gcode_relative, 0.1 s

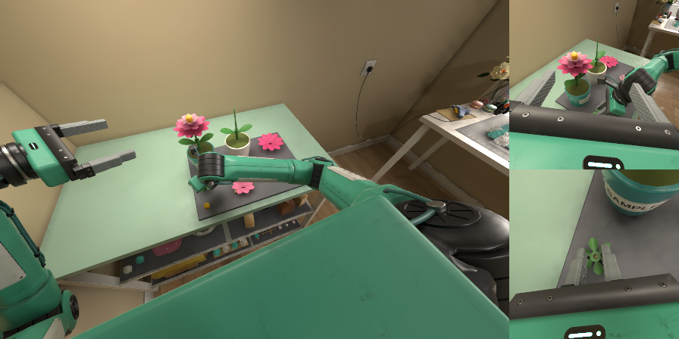R 534 7 849, 45 21 -87, 42 -91 0, 22. L 499 140 1149, 45 -84 -29, -89 -43 -14, 110. Camera 124 -29 1399, 56 -25 -79, -40 -92 0

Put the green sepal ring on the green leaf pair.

T1 G91 G1 X0.5 Y-0.5 Z-1.1 A0.0 B0.0 C0.0 S11.0
